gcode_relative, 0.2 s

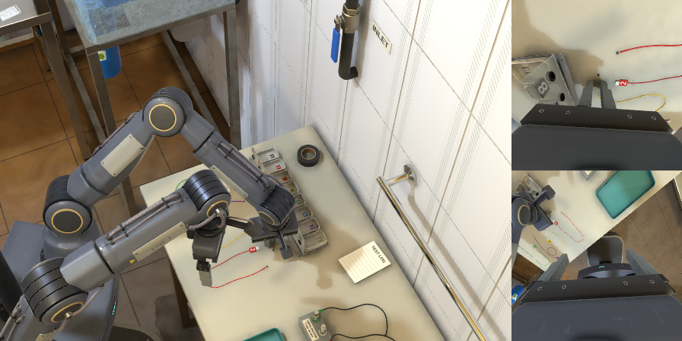R 440 69 302, 0 0 -100, 0 -100 0, 110. L 520 288 14, -7 16 -99, -91 -41 0, 14. Camera 690 -678 1711, -12 56 -82, 98 19 -1

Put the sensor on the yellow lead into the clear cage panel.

T2 G91 G1 X0.5 Y0.3 Z0.3 A-0.1 B0.1 C-0.1 S0.2
